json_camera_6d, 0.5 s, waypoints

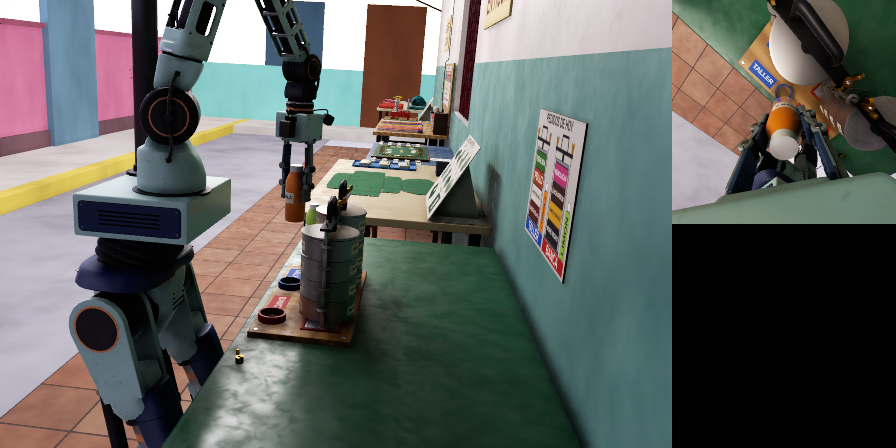R -94 -78 1468, -6 97 25, 79 20 -58, 47. Base. Camera 548, 5 -97 -25
{"arm": {"position": [-0.094, -0.078, 1.468], "rotation": [0.607, -0.160, 0.778, 0.792, 0.197, -0.577], "gripper": 0.047}, "base": [0.000, 0.000, 0.000]}

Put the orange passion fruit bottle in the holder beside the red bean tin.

{"arm": {"position": [-0.105, 0.031, 1.494], "rotation": [0.614, -0.161, 0.773, 0.787, 0.196, -0.585], "gripper": 0.037}, "base": [0.000, 0.000, 0.000]}
